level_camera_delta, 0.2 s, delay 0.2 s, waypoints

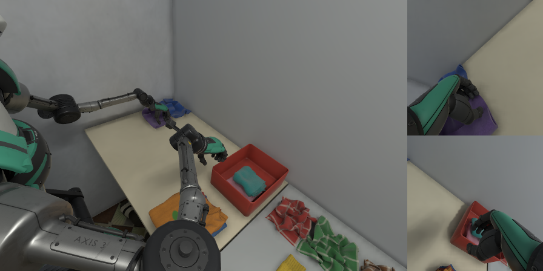R 62 524 504, 11 99 9, 74 -14 65, 31, tips 15 24 124, 21 70 125, 4 70 126, -13 70 121, -28 72 110. L -189 684 945, 1 100 1, -81 1 -58, 27, tips 15 -26 124, 21 -68 125, 4 -68 125, -12 -68 121, -27 -71 109. Base. Camera 707, 5 63 77, 100 -8 0

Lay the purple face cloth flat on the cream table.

R501500500500500500501t500500500i500500500m500500500r500499500l500499500 L500502500500500500499t500500500i500500500m500500500r500499500l500500500 B500501500
